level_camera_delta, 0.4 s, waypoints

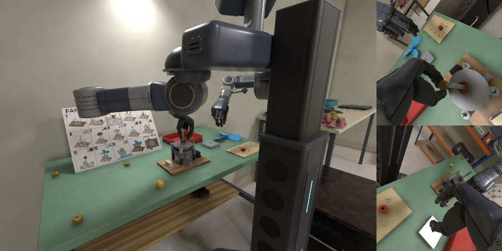R 177 237 924, 0 100 0, -55 0 -84, 40, tips 15 19 124, 24 74 125, 6 74 125, -10 41 66, -21 39 59. L -24 276 821, -12 99 1, -90 -10 -42, 11, tips 15 -32 124, 21 -64 126, 7 -54 123, -10 -40 61, -21 -40 55. Base. Camera 388, 0 26 97, 100 2 0

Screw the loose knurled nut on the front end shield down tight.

R501500499500500500499t500500500i500500500m500500500r500500499l501500500 L505499493499560501489t506459478i499527488m498512493r500500497l500500498 B500500500
